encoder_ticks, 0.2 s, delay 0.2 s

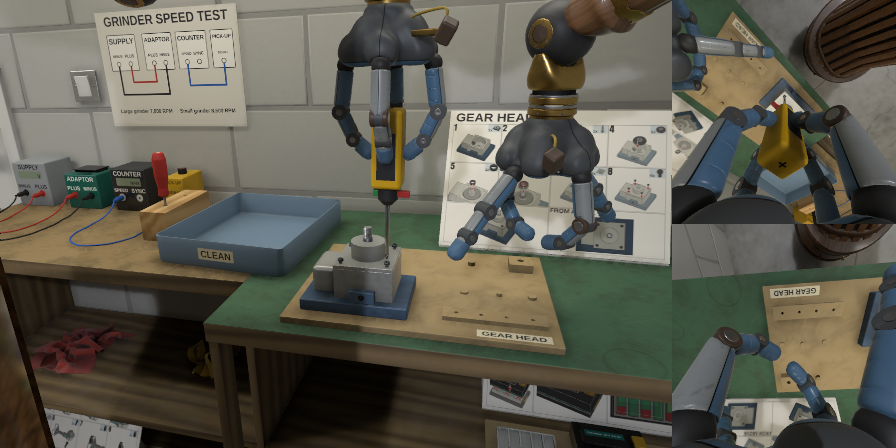R joints 59 80 -121 107 70 -64 5, 582 -317 984, 0 0 -100, 64 77 0, 19, tips 0 -19 163, 146 0 157, 0 19 163, -146 0 157. L joints 14 68 -92 109 68 -95 104, 505 -118 1129, 0 0 -100, -99 -17 0, 36, tips 0 27 178, 28 0 178, 0 -28 178, -27 0 178. Torso joints 581. Base. Camera -123 -333 1251, 85 41 -33, 42 -91 -4
2716,2959,675,3264,2840,1315,2110,19,0,-19,163,146,0,157,0,19,163,-146,0,157,2202,2823,1003,3287,2824,962,3235,36,0,27,178,28,0,178,0,-28,178,-27,0,178,581,0,0,2048

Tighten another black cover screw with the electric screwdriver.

2716,2959,675,3264,2840,1315,2110,19,0,-19,163,146,0,157,0,19,163,-146,0,157,2203,2820,1001,3285,2820,964,3234,21,-1,8,167,-3,-1,161,0,-1,163,1,1,162,581,0,0,2048
